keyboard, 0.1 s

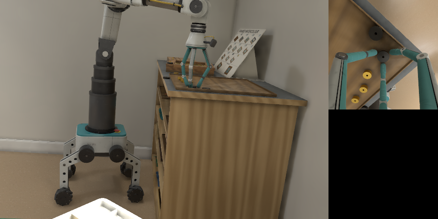R 129 200 1288, 0 100 0, -97 0 -22, 37, tips 0 -25 199, 22 12 200, -22 12 199. Base. Camera 1016, 2 23 97, 100 -8 0

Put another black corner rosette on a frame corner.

> x8 thumb 0 1 0
